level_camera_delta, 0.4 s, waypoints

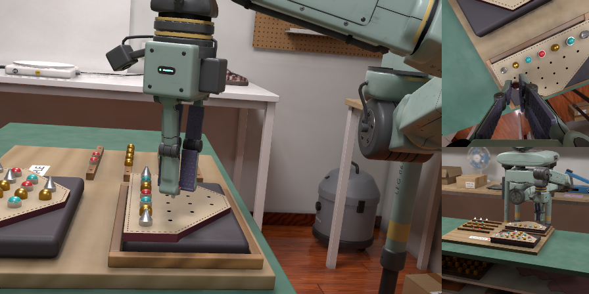R -40 154 530, 0 100 0, 28 0 96, 13. Camera 258, 2 21 98, 100 -9 0

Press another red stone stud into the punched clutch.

R499517499500500500487
